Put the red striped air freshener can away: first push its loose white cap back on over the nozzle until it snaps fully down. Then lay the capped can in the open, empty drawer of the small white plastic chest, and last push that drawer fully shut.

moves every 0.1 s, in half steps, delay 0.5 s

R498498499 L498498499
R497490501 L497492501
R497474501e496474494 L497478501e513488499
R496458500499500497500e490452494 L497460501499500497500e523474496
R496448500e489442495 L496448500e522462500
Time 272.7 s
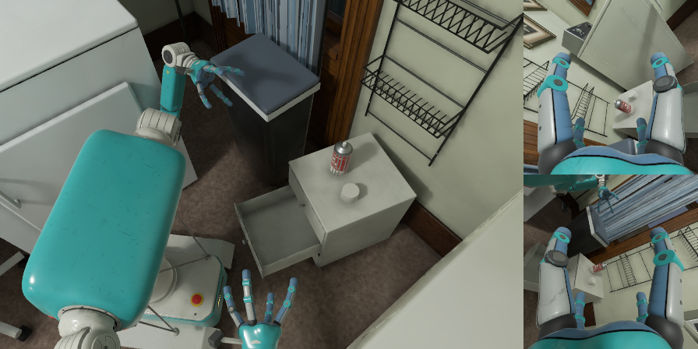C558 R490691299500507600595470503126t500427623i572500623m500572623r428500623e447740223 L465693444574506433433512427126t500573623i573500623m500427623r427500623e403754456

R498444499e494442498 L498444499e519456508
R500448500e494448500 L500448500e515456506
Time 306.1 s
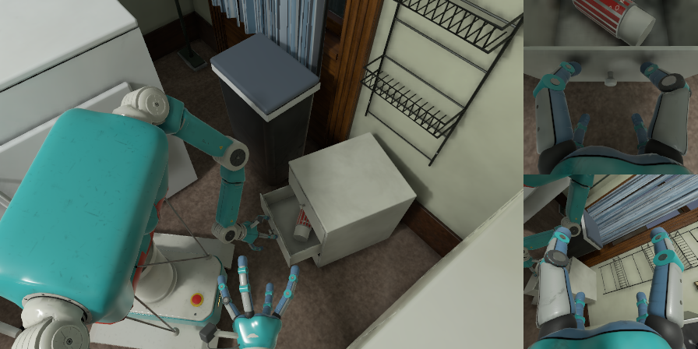C558 R490671299499507600596471503126t500427623i572500623m500572623r428500623e443716222 L489833388563573525574452453103t500558623i558500623m500441623r442500624e464735416

L568500530504500491500
L552498521502500494500
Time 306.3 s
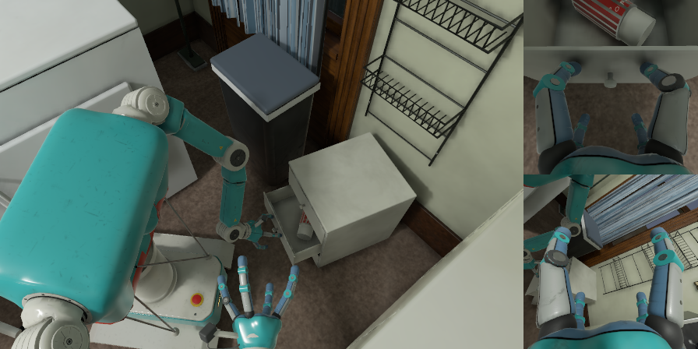C558 R490671299499507600596471503126t500427623i572500623m500572623r428500623e443716222 L493833389564572526574451453103t500558623i558500623m500441623r442500624e464734416

L537498515t500501501
L528498511
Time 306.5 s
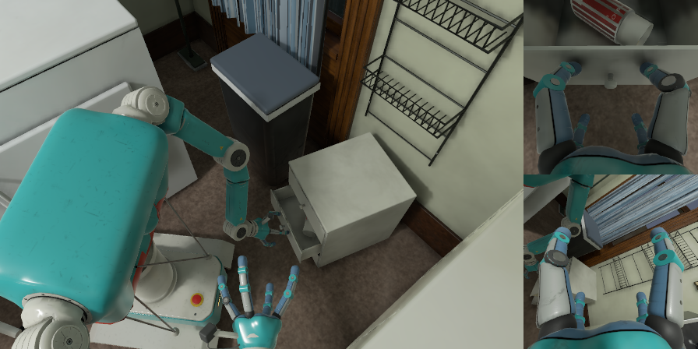C558 R490671299499507600596471503126t500427623i572500623m500572623r428500623e443716222 L501834392567569527571449452103t500558623i558500623m500441623r442500624e464734415

L522496509
L513496505t500501500
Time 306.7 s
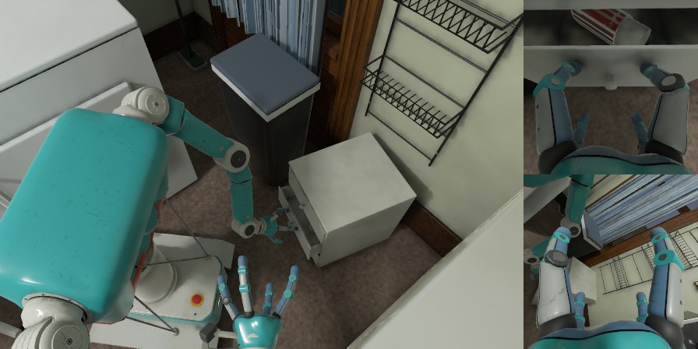C558 R490671299499507600596471503126t500427623i572500623m500572623r428500623e443716222 L509834396570566528569447451103t500558623i558500623m500441623r442500624e465734414

hold
hold
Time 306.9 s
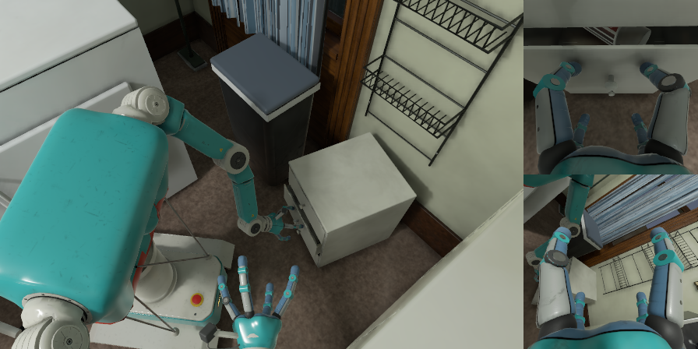C558 R490671299499507600596471503126t500427623i572500623m500572623r428500623e443716222 L515834398571564529569446451103t500558623i558500623m500441623r442500624e464734413

L504498502
L506498502t500502499
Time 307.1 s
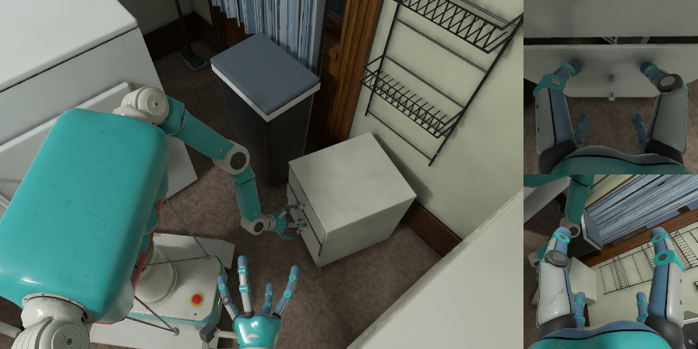C558 R490671299499507600596471503126t500427623i572500623m500572623r428500623e443716222 L517834399571564529569446451103t500558624i558500623m500441623r442500624e464734412

hold
hold
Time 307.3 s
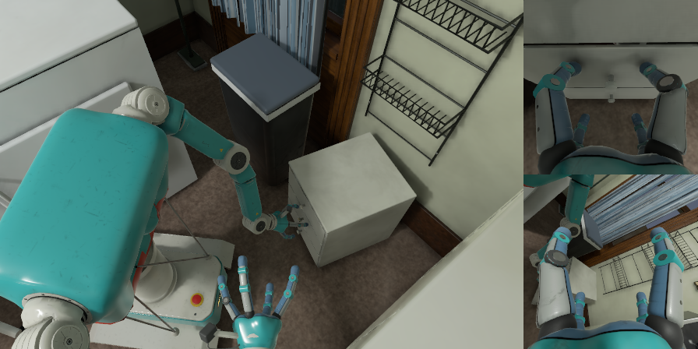C558 R490671299499507600596471503126t500427623i572500623m500572623r428500623e443716222 L518834399571564528568446451103t500558624i558500623m500441623r442500624e465734412

L505496504
Lt500503499
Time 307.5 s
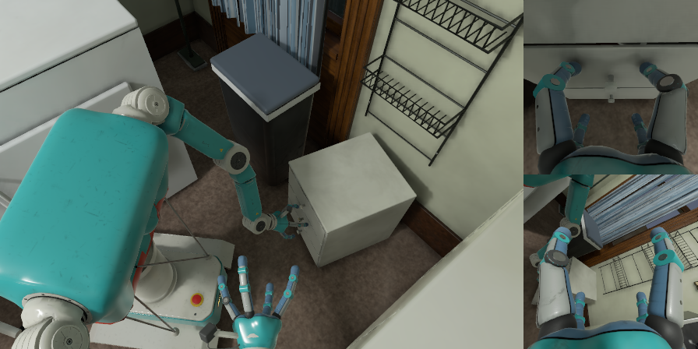C558 R490671299499507600596471503126t500427623i572500623m500572623r428500623e443716222 L518834399571564528568446451103t500558624i558500623m500441623r442500624e465734412

L497490501
L485480494t500503500
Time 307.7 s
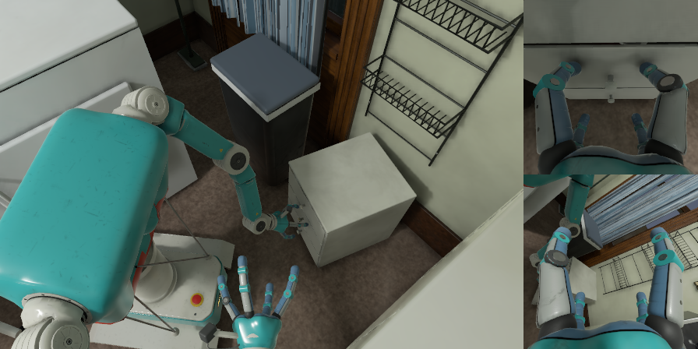C558 R490671299499507600596470503126t500427623i572500623m500572623r428500623e443716222 L518834399571564528568446451103t500558623i558500623m500441623r442500624e464734412

L466468484e525478523
L448456479t500499501
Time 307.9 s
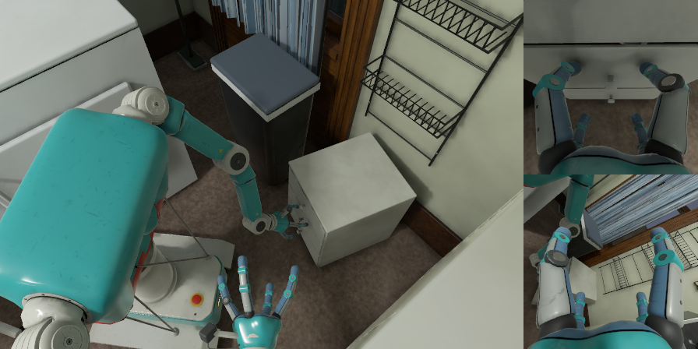C558 R490671299499507600596471503126t500427623i572500623m500572623r428500623e443716222 L518834399571564529568446451103t500558623i558500623m500441623r442500624e464734412

L440450478
L441448476t500498500
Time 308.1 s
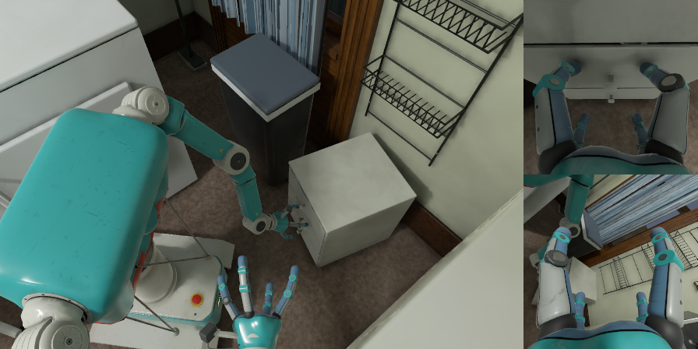C558 R490671299499507600596471503126t500427623i572500623m500572623r428500623e443716222 L518834399571564529568446451104t500559622i558500623m500441623r442500624e465734413

L451458478
L465470486
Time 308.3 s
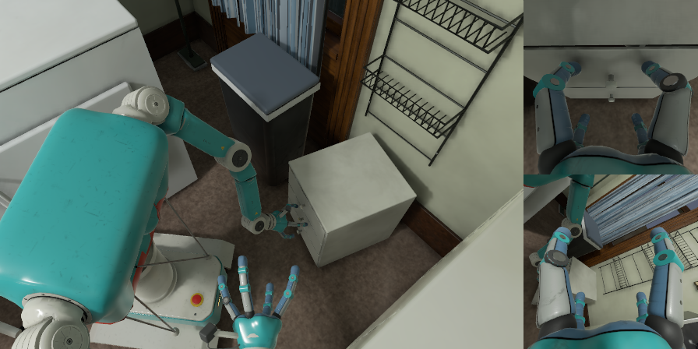C558 R490671299499507600596471503126t500427623i572500623m500572623r428500623e443716222 L516832399571564529568446451106t500561622i559500623m500441623r442500624e466733414

L481482494
L493490497
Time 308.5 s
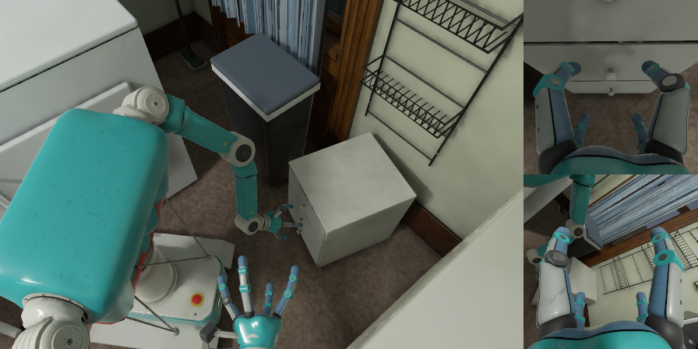C558 R490671299499507600596471503126t500427623i572500623m500572623r428500623e443717222 L510827396571564529569446451105t500560623i559500623m500441623r442500624e469730417

hold
hold
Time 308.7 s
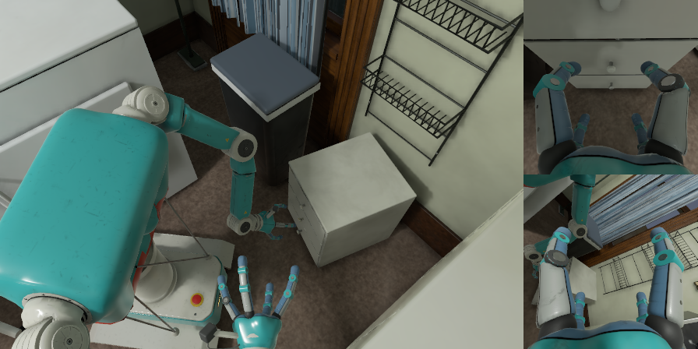C558 R490671299499507600596471503126t500427623i572500623m500572623r428500623e443716222 L504822394571565528569446451104t500559623i559500623m500441623r442500624e471728420

hold
hold
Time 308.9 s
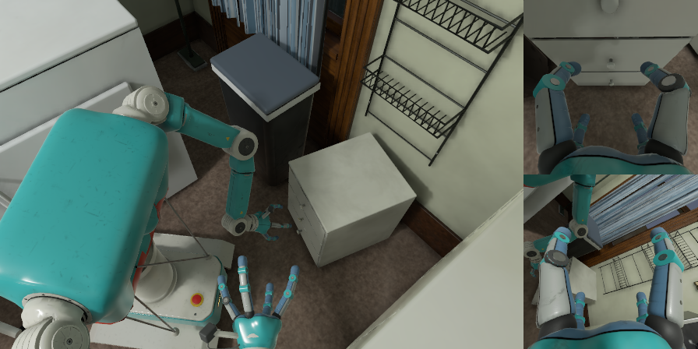C558 R490671299499507600596471503126t500427623i572500623m500572623r428500623e443716222 L500819393571565529569446451104t500559623i559500623m500441623r442500624e471727421

hold
hold
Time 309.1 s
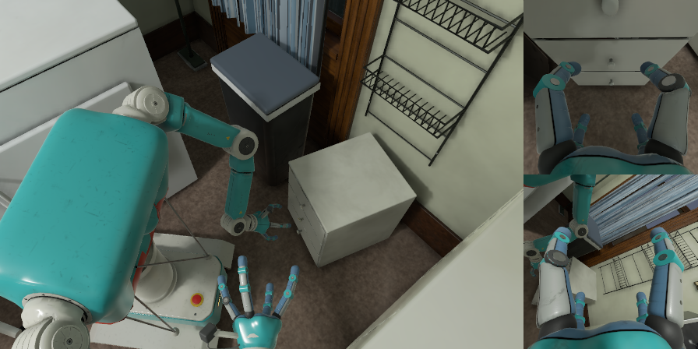C558 R490671299499507600596471503126t500427623i572500623m500572623r428500623e443716222 L500819392571564529569446451104t500559623i559500623m500441623r442500624e472727421

hold
hold
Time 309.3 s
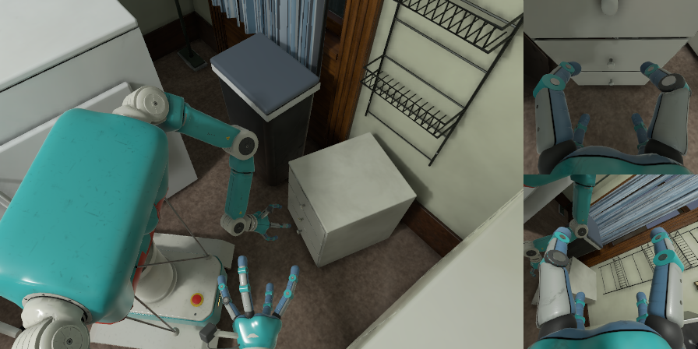C558 R490671299499507600596471503126t500427623i572500623m500572623r428500623e443716222 L500819392571564529569446451104t500559623i559500623m500441623r442500624e472727421

hold
hold
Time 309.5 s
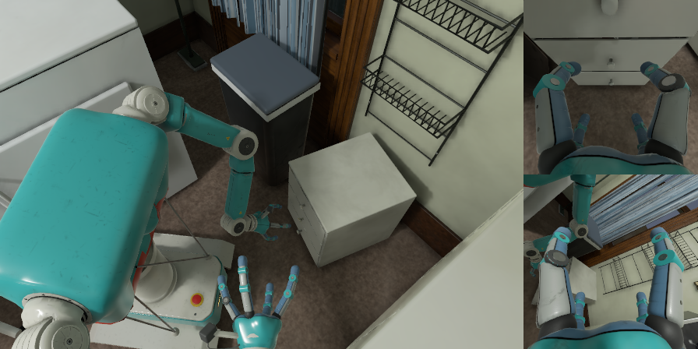C558 R490671299499507600596471503126t500427623i572500623m500572623r428500623e443716222 L500819392571564529569446451104t500559623i559500623m500441623r442500624e472727421

hold
hold
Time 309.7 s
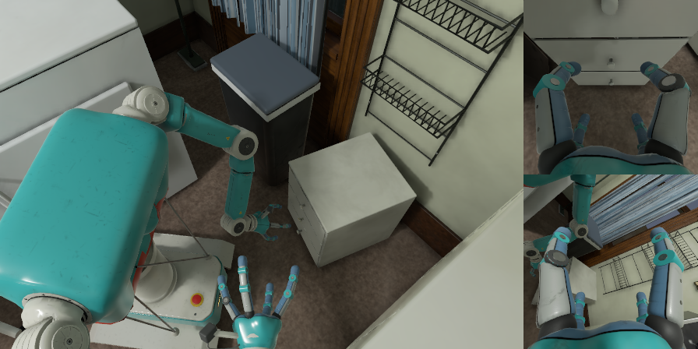C558 R490671299499507600596471503126t500427623i572500623m500572623r428500623e443716222 L500819392571564529569446451104t500559623i559500623m500441623r442500624e472727421

hold
hold
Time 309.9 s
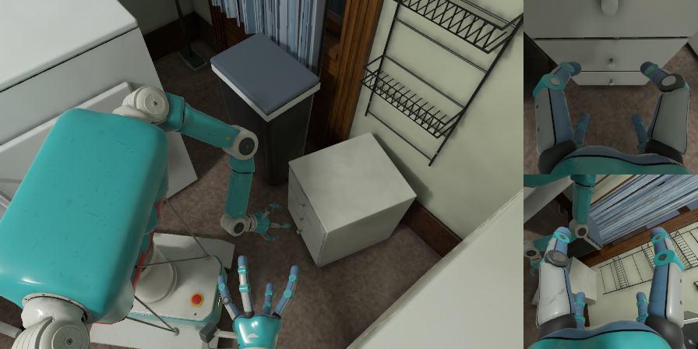C558 R490671299499507600596471503126t500427623i572500623m500572623r428500623e443716222 L500819392571565529569446451104t500559623i559500623m500441623r442500624e472727421

hold
hold
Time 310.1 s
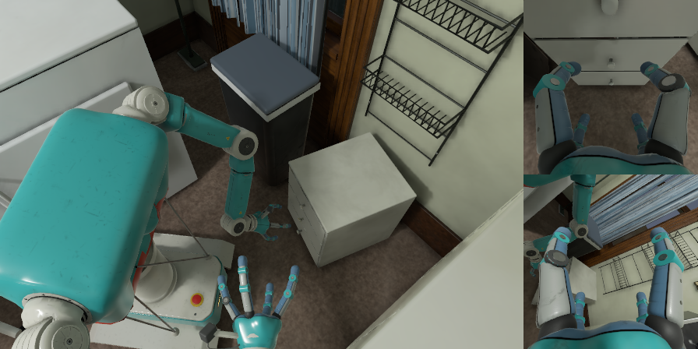C558 R490671299499507600596471503126t500427623i572500623m500572623r428500623e443716222 L500819392571565529569446451104t500559623i559500623m500441623r442500624e472727421

hold
hold
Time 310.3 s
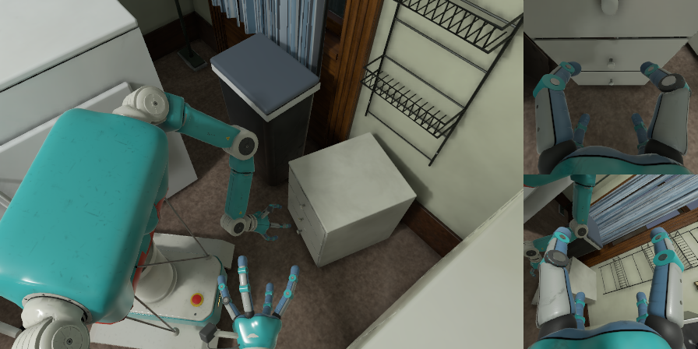C558 R490671299499507600596471503126t500427623i572500623m500572623r428500623e443716222 L500819392571565529569446451104t500559623i559500623m500441623r442500624e472727421

hold
hold
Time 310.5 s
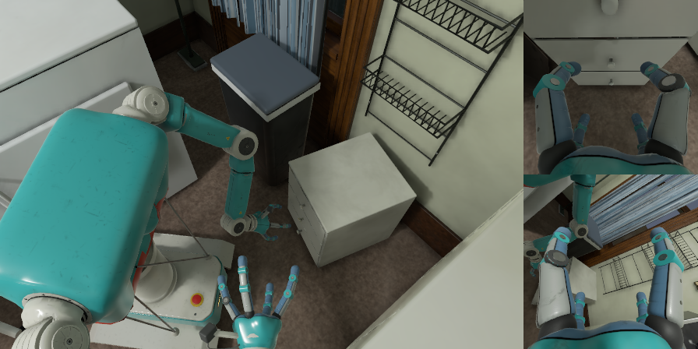C558 R490671299499507600596471503126t500427623i572500623m500572623r428500623e443716222 L500819392571565529569446451104t500559623i559500623m500441623r442500624e472727421

done
